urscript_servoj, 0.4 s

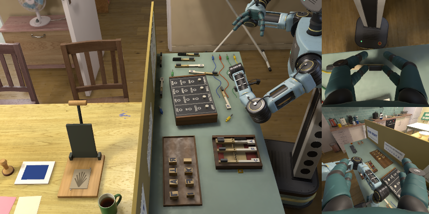R joints 80 18 -37 123 77 -77 118, 361 87 483, 30 87 -39, 94 -33 -4, 112, tips 19 -66 131, 19 66 131, -19 66 131, -19 -66 131. L joints 56 35 -77 113 85 -97 -9, 297 80 38, -40 -4 -91, -10 100 0, 32, tips 19 25 131, 19 -24 131, -19 -24 131, -19 24 131. Torso joints 677. Base. Camera 417 1523 1264, 19 -72 -67, -97 -22 -4
servoj([1.3975, 0.3167, -0.6495, 2.1390, 1.3398, -1.3458, 2.0652]) # right
rq_move(0) # right
set_thumb([0.019, -0.066, 0.131]) # right
set_index([0.019, 0.066, 0.131]) # right
set_middle([-0.019, 0.066, 0.131]) # right
set_ring([-0.019, -0.066, 0.131]) # right
servoj([0.9737, 0.6173, -1.3415, 1.9645, 1.4889, -1.7007, -0.1566]) # left
rq_move(181) # left
set_thumb([0.019, 0.025, 0.131]) # left
set_index([0.019, -0.024, 0.131]) # left
set_middle([-0.019, -0.024, 0.131]) # left
set_ring([-0.019, 0.024, 0.131]) # left
set_torso([0.677])
set_base([0.000, 0.000, 0.0000])

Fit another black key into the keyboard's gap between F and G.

servoj([0.9734, 0.6178, -1.3418, 1.9654, 1.4875, -1.6992, -0.1561]) # left
rq_move(209) # left
set_thumb([0.019, 0.018, 0.131]) # left
set_index([0.019, -0.018, 0.131]) # left
set_middle([-0.019, -0.022, 0.131]) # left
set_ring([-0.019, 0.022, 0.130]) # left
